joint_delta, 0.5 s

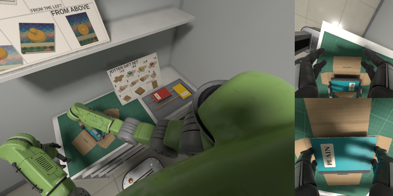R joints -36 27 20 45 144 112 -20, 512 113 884, 0 0 -100, -94 -33 0, 126, tips 18 -80 143, 18 80 143, -18 80 143, -18 -80 143. L joints 18 -22 59 74 123 144 -55, 426 314 956, 0 0 -100, 94 35 0, 96, tips 18 56 147, 18 -56 147, -18 -56 147, -18 56 147. Torso joints 815. Base. Camera 94 -38 1651, 47 -31 -82, -55 -84 0

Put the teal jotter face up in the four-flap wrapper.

R494552442452525426538500t500513505i500479507m500479507r500522507 L500499501501500500500499t500500500i500500500m500500500r500500500 B500500500
